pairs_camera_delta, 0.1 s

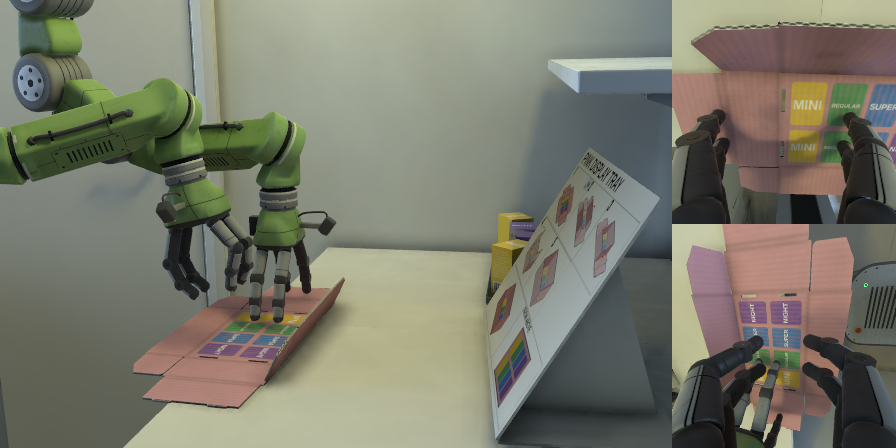R -173 84 1119, 25 96 14, -93 20 30, 44, tips 19 -30 146, 18 30 147, -18 30 147, -18 -30 146. L -87 120 1246, 2 98 21, -26 21 -94, 126, tips 19 74 147, 18 -74 147, -18 -74 147, -18 74 146. Base. Camera 405, -2 -98 -21

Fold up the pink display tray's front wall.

R: position x=-52 y=+15 z=+21 rotation rx=-2.2 ry=+1.7 rz=-7.7 thumb thumb_x=+0 thumb_y=+0 thumb_z=+0 index index_x=+0 index_y=+0 index_z=+0 middle middle_x=+0 middle_y=+0 middle_z=+0 ring ring_x=+0 ring_y=+0 ring_z=+0 | L: position x=+10 y=+11 z=+2 rotation rx=+0.0 ry=+0.1 rz=-0.3 thumb thumb_x=+0 thumb_y=-1 thumb_z=-1 index index_x=+0 index_y=+0 index_z=+0 middle middle_x=+0 middle_y=+0 middle_z=+0 ring ring_x=+0 ring_y=+0 ring_z=+0 | base forward=+0 left=+0 turn_left=+0.0
